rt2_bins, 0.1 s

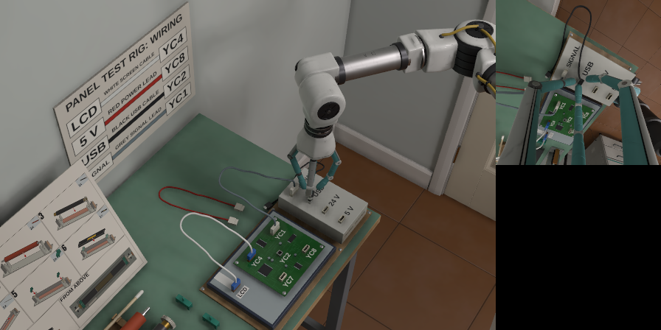R 515 -217 89, 1 2 -100, -98 20 -1, 16, tips 0 -13 200, 21 12 200, -5 3 200. Base. Camera 172 761 1437, 29 -56 -78, -89 -46 0

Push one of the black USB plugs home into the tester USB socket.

0 128 129 129 128 128 128 232 128 128 128 128 128 128 128 128 128 128 128 128
